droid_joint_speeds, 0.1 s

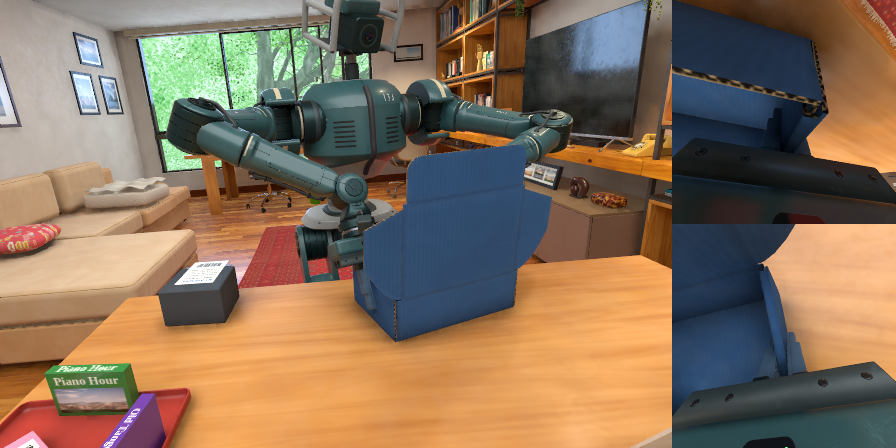R joints 96 37 -122 114 -128 58 89, 474 -137 41, 45 4 -89, 8 -100 0, 9. L joints 78 34 -103 114 -133 76 94, 452 107 26, 42 2 -91, -8 100 -1, 9. Torso joints 375. Base. Camera 1052 -361 377, -92 26 -29, 29 95 -7

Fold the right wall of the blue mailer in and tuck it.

[0.07, -0.08, -0.09, -0.02, 0.05, -0.04, 0.06, 0.93, 0.07, 0.03, 0.05, 0.06, 0.10, 0.04, -0.04, 1.00, -0.042, 0.000, 0.000, 0.00]
